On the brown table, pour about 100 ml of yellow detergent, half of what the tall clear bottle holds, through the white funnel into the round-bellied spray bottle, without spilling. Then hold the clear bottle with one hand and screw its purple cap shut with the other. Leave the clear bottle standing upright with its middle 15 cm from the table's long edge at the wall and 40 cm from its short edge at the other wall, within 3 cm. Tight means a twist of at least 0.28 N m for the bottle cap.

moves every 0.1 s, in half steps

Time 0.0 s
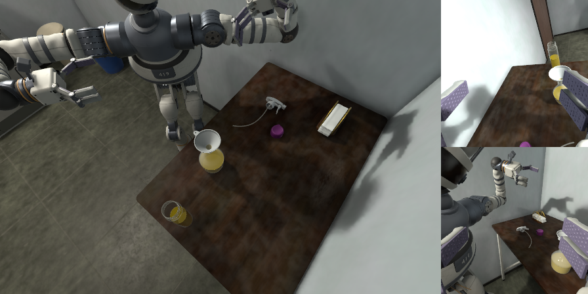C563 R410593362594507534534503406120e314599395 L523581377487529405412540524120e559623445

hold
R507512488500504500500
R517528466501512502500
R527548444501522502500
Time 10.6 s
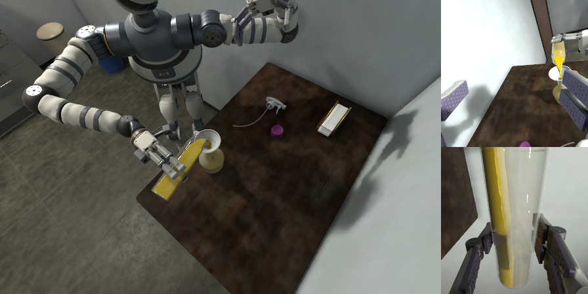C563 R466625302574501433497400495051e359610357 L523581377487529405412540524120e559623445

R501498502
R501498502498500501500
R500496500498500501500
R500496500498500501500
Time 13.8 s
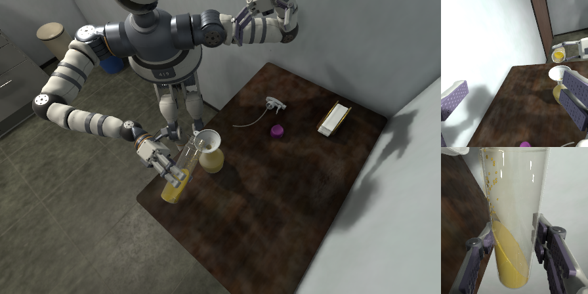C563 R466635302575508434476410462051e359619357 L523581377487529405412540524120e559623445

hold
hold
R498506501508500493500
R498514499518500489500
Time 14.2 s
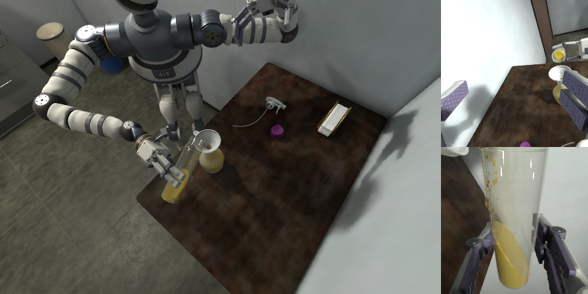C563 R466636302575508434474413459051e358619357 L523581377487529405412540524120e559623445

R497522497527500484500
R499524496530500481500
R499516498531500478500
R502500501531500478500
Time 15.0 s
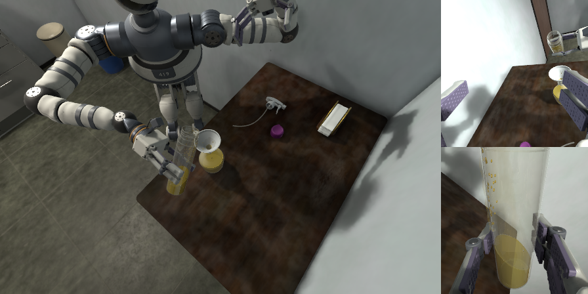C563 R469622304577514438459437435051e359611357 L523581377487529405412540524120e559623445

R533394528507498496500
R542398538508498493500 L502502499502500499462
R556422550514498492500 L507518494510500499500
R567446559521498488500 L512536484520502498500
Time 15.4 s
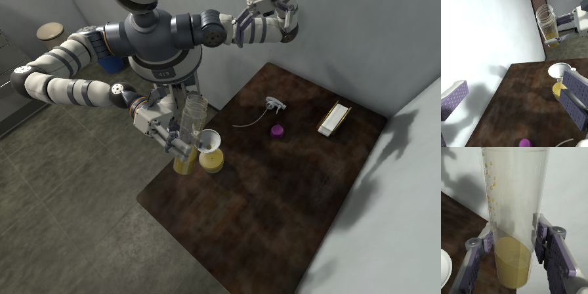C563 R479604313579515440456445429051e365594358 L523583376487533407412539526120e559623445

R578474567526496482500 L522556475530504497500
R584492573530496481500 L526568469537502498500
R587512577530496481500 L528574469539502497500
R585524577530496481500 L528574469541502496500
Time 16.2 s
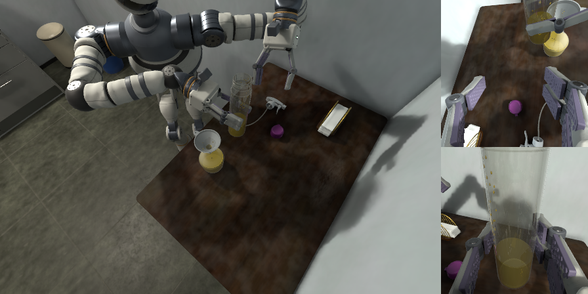C563 R511616341585518450451490413051e394607357 L534612364484578439415521548082e560616444

R543600541508498493500 L527570478540502495500
R532608530507498496500 L524568481540502495500
R524612524507498496500 L525572484540498495500
R520612519505498496500 L526578488538496493500
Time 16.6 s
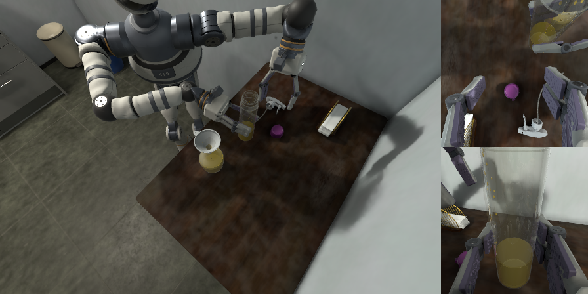C563 R517638347586517452452496412051e401625360 L539626360487592464416509553082e560608439

R518616518505500496500 L530592495535490492500
R515612516506500498500 L532602503533484490500
R510586512 L534610515534480488500
R504554505502498499500 L530604523532480489500e503508480
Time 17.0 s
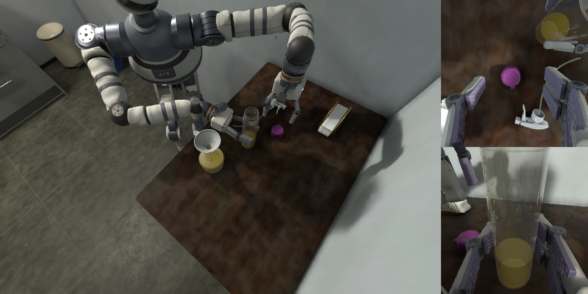C563 R520658350586517452452499412051e404642366 L546648362495599487411501545082e559605435

R501534502 L525588522528482490500e503510482
R500526500 L520568517522486491500e501508481
R500512500 L511538509e499504490
R498506501 L503514503504498499500e501502496
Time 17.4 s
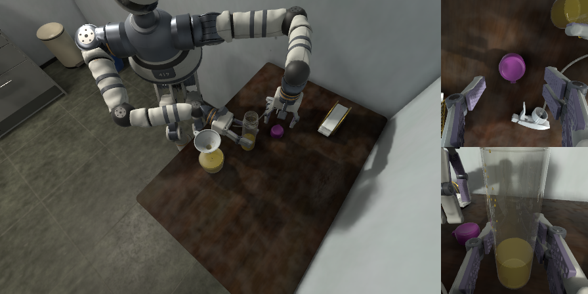C563 R520662350587517453453500412051e404645367 L549660365500600500408500538082e559607431

hold
R500500500 L500500500
hold
L502510499
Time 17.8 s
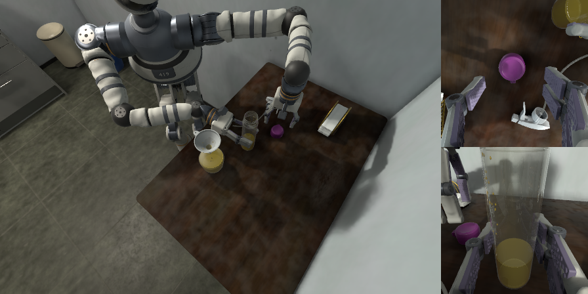C563 R520662350587517453453500412051e404645367 L549660365500600500408500538082e559607431

L503528497
L505544494
L503550495
L501548498
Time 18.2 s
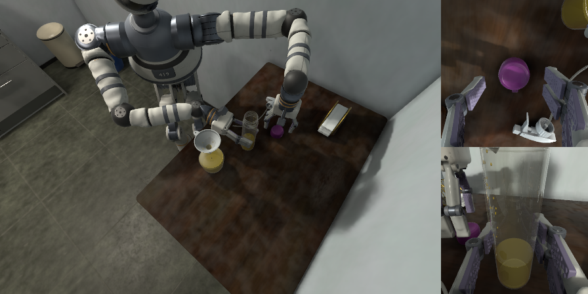C563 R520662350587517453453500412051e404645367 L550669364500600501408500538082e559608430

L500542500
L500534500
L500528500
L500518500
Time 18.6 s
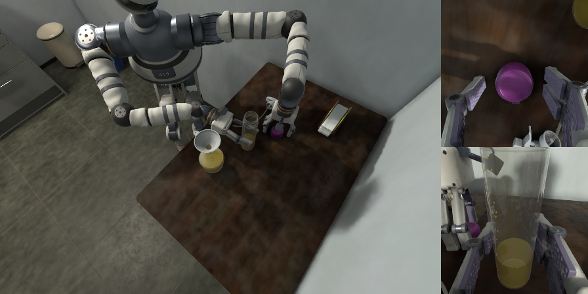C563 R520662350587517453453500412051e404645367 L550676364500600500408500538082e559609430

L500508500
hold
hold
L500500500500500500460
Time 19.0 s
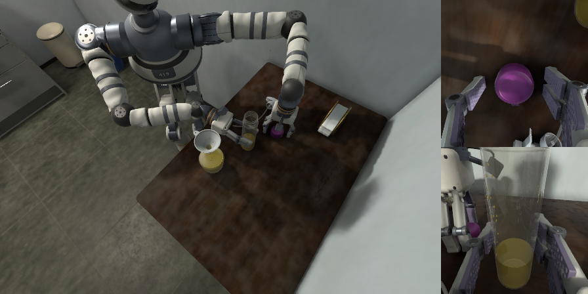C563 R520662350587517453453500412051e404645367 L550676364500600500408500538082e559609430

L500500500500500500460
L500500500500500500460
hold
hold
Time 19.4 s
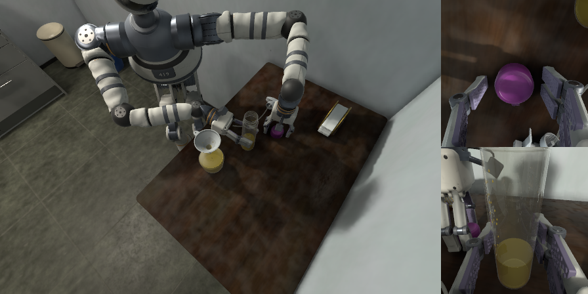C563 R520662350587517453453500412051e404645367 L550676364500600500408500538076e559609430

L500498500500500500460
L500498500500500500460
L500500500500500500490
L500486500500500500490
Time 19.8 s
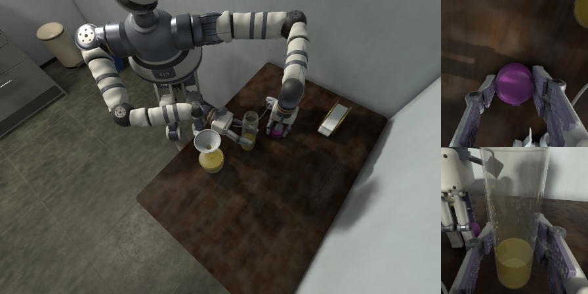C563 R520662350587517453453500412051e404645367 L550676364500600500408500538050e559609430

L500460500500500500490
L492432500500494500500
L480412504500484500500
L469400507498476501500
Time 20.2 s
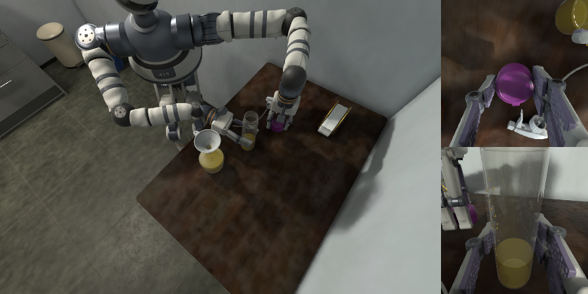C563 R520662350587517453453500412051e404645367 L547661364500600498405501532050e559608431

L462396511496470501500
L457398510498466501500
L455396511499466502500e496472485
L452400508499466502500e494472479
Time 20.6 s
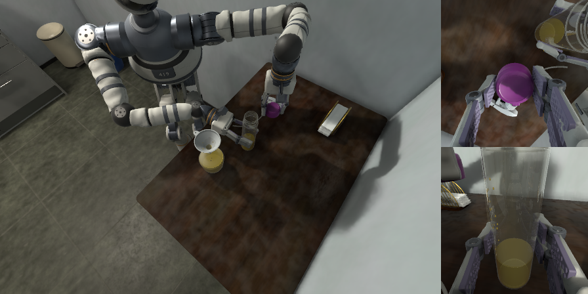C563 R520662350587517453452500412051e404645367 L539640366500600495400501509050e559603431

L452406506497462503500e489462478
L452418499496462501500
L453428495496462501500
L455444488497460503500
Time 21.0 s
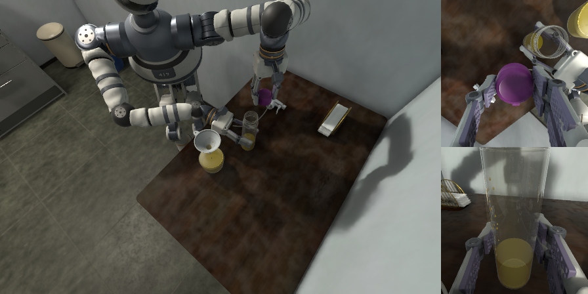C563 R520662350587517453452500412051e404645367 L529623366502600492402500482050e556595426

L458460483497460503500
L460476476494462502500
L458488471494462502500
L461498468494462502500
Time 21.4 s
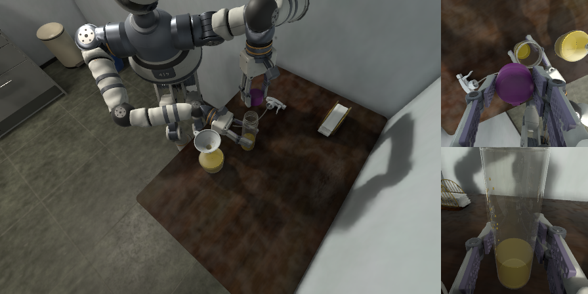C563 R520662350587517453452500412051e404645367 L521619361503599490410498456050e552588421

L463502467494462502500
L466504468492466502500
L469504474494472502500
L480504483495460504500
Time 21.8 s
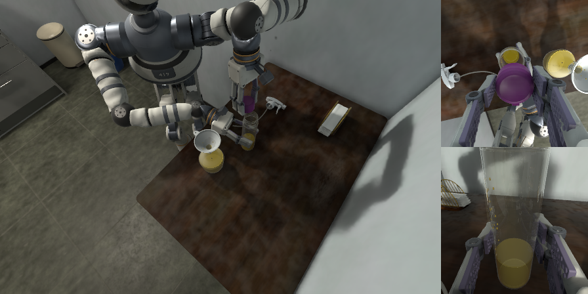C563 R520662350587517453452500412051e404645367 L514620355505599487423496436050e549583415

L491502492495432510500
L499500498495430510500
L500500500498460507500
hold
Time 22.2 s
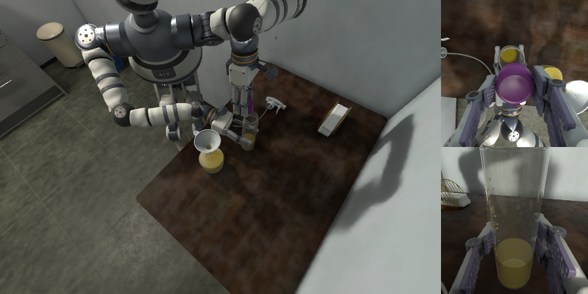C563 R520662350587517453453500412051e404645367 L513620354505599486452490413050e548582415

hold
hold
L508504498
L515510494
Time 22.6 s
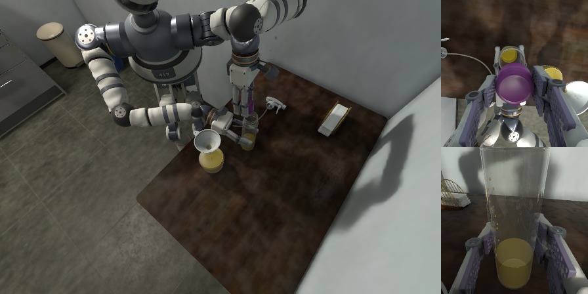C563 R520662350587517453453500412051e404645367 L514620354505599486452490413050e548582415

L524516491
L526518488
L519520492
L507518496
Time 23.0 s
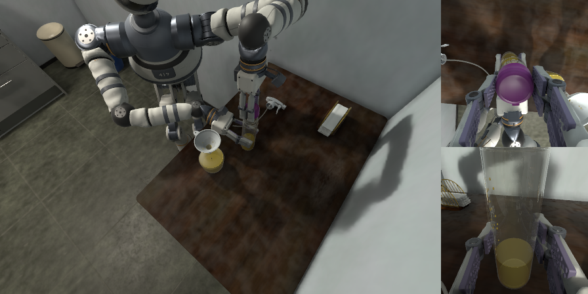C563 R520662350587517453453500412051e404645367 L518624352505599487452490413050e550585415

L502516499
L500514500
L500512500
L501508498
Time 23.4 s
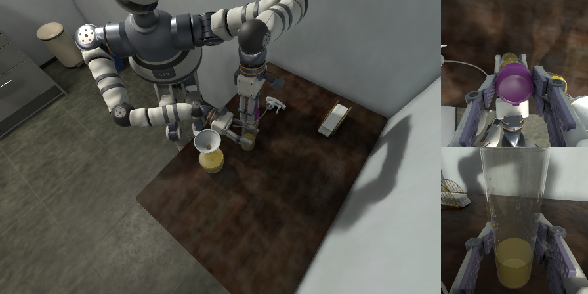C563 R520662350587517453453500412051e404645367 L518627352505599486452490413050e550586416

L501506498502498501500
L501506498507498502500
L499508498509500504500
L501508498511500503500
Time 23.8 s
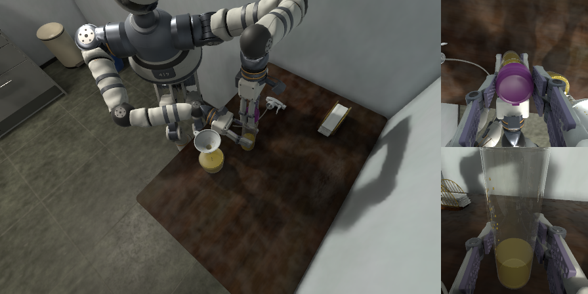C563 R520662350587517453453500412051e404645367 L519628351503600491453494412050e550586414

L501510498514500504500
L501510498514500504500
L499510498
L500510500502500501500
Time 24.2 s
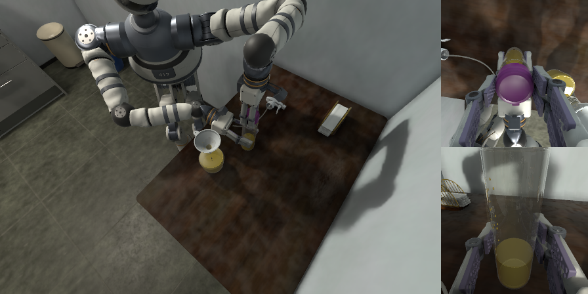C563 R520662350587517453453500412051e404645367 L519630351501600499453499412050e548586411

hold
hold
hold
L500504500502546499500
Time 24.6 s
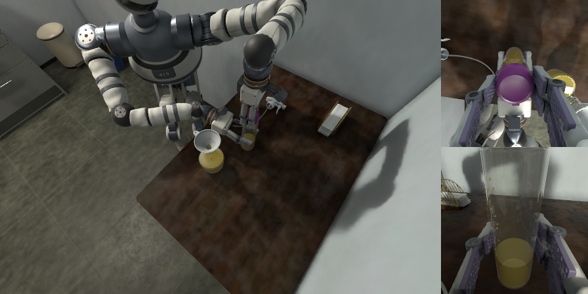C563 R520662350587517453453500412051e404645367 L519630351500600499451499413050e548586411

L500504500501592498500
L500504500501614498500
L502504499502618499500
L502504499502616499500
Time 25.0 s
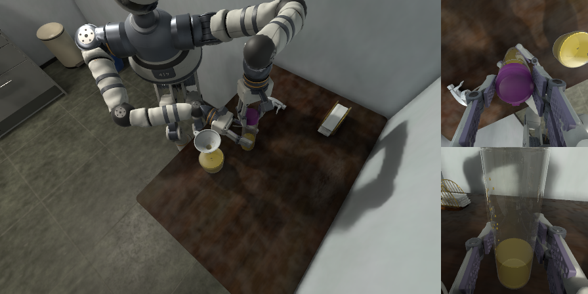C563 R520662350587517453452500412051e404645367 L519631351500600499403500475050e549588410

R500500500500500500500 L500504500499616498500
L501504502499616498500
L502504499501618498500
L502504499501616498500
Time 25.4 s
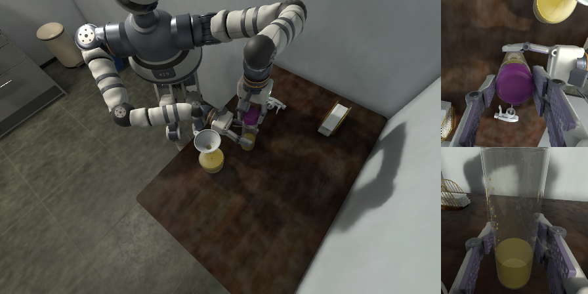C563 R520662350587517453452500412051e404645367 L519631351500600499416500554050e549590409

L502504499499616498500
L502504501499616498500
L502504499499618498500
L500504500499616498500
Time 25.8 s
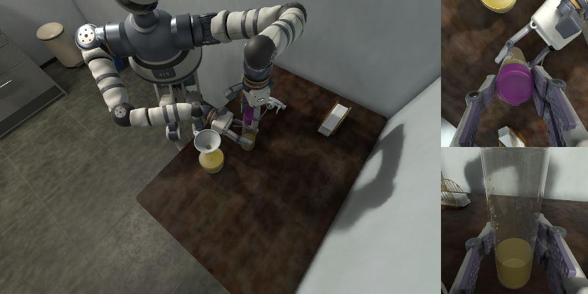C563 R520662350587517453452499412051e404645367 L519631351500600499482501598050e550591409

L500504500499616498500
L500504500499618498500
L502504499499616498500
L502504499499618498500
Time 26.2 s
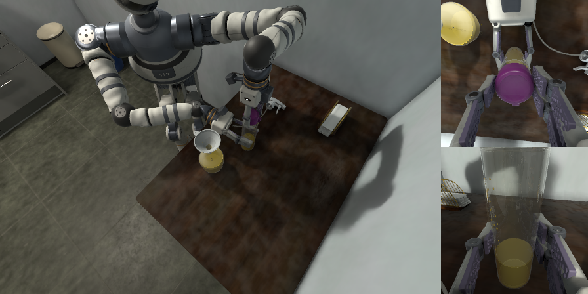C563 R520662350587517453452499412051e404645367 L519631351500600499560500580050e550593408

L500504500499616498500
L500504500499616498500
L500504500499618498500
L502504499500616500500
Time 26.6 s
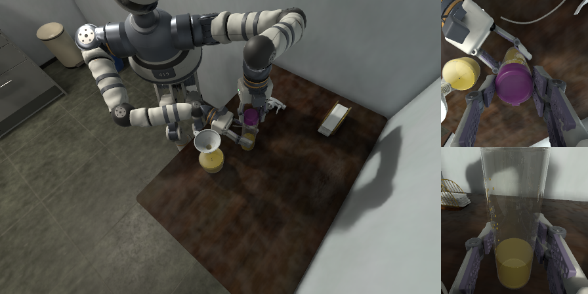C563 R520662350587517453452500412051e404645367 L519631351500600499599500511050e550594408

L502504499500610500530
L500504500500572500500
L500502500500528500500
L500502500500506500500
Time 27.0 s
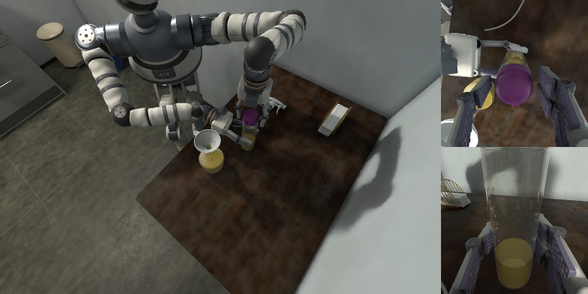C563 R520662350587517453452500412051e404645367 L519631351500600499595500469077e550595407

hold
hold
L500500500500494500500
L500500500500460500500
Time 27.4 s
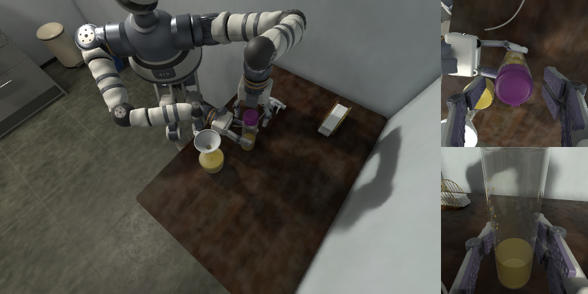C563 R520662350587517453452500412051e404645367 L519631351500600499596500473080e550595407

L500500500500422500500
L500500500500400500500
L500500500498396501500
L500500500498396501500
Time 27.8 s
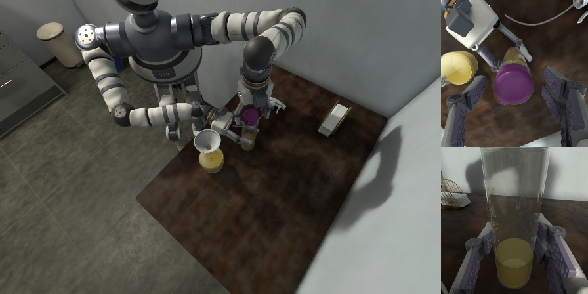C563 R520662350587517453452500412051e404645367 L519631351501600499591500541080e550594408

L500500500501398502500
L500500500501396502500
L500500500500396500500
L500500500498396501500
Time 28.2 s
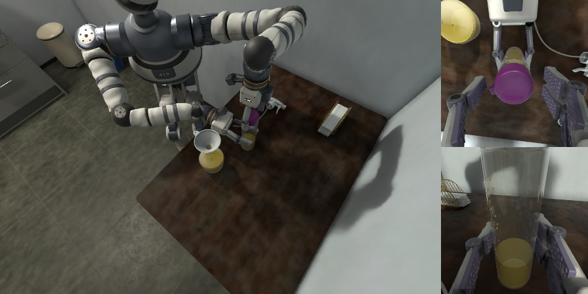C563 R520662350587517453452500412051e404645367 L519631351501600499540500592080e550593408

L500500500498396501500
L500500500501398502500
L500502500501398502500
L500500500500398500500
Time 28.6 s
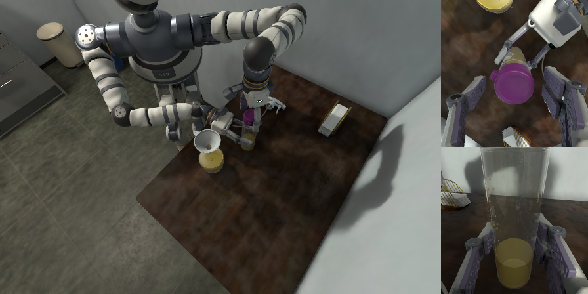C563 R520662350587517453452500412051e404645367 L519632351500600499468501595080e550592409

L500500500498396501500
L500500500498396501500
L500500500500396500500e497486505
L500500500501398502500
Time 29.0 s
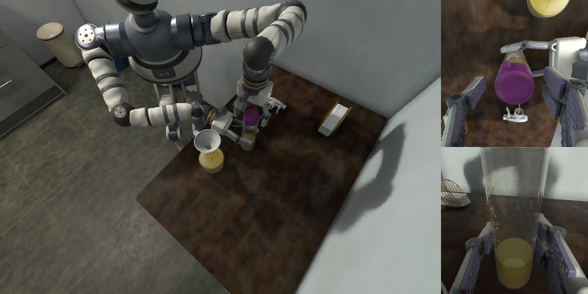C563 R520662350587517453452500412051e404645367 L519631351501600500412501548080e549590409

L500500500501404502500
L501500502500438500500
hold
L500500500
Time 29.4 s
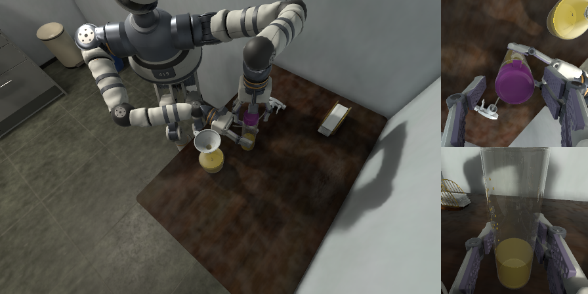C563 R520662350587517453452500412051e404645367 L519631351501600500401501513080e549589410

L500500500500502500460
L500500500500500500460
L500500500500500500460
hold
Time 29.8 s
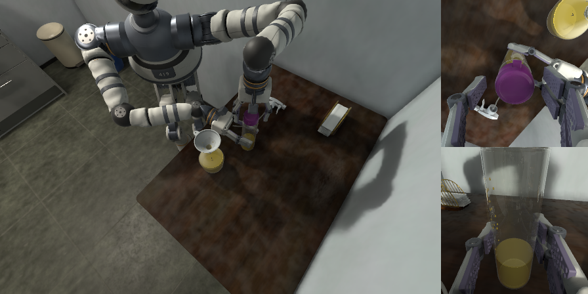C563 R520662350587517453452500412051e404645367 L519631351501600500401501514073e549589410

L500500500500500500460
L500500500500500500460
L500500500500500500490
L500500500500500500490
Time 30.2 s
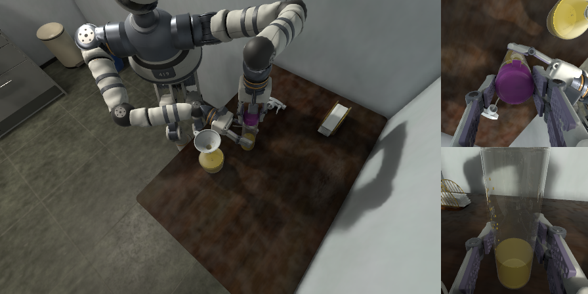C563 R520662350587517453452500412051e404645367 L519631351501600500401501514050e549589410

L500500500500508500490
L500500500500546500500
L500500500500586500500
L500500500500610500500
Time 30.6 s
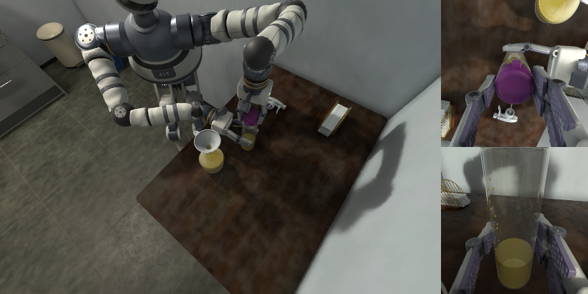C563 R520662350587517453452500412051e404645367 L519631351501600499414501551050e549590409

L500500500500612500500
L500500500500614500500
L500500500501614498500
L500500500501614498500
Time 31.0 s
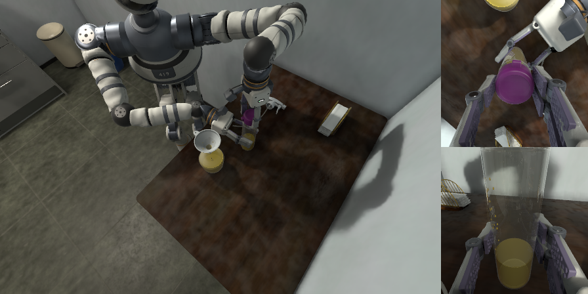C563 R520662350587517453452500412051e404645367 L519632351501600499478501598050e550592409

L500502500502614499500
L500502500500614500500
L500500500500612500500
L500500500501612498500
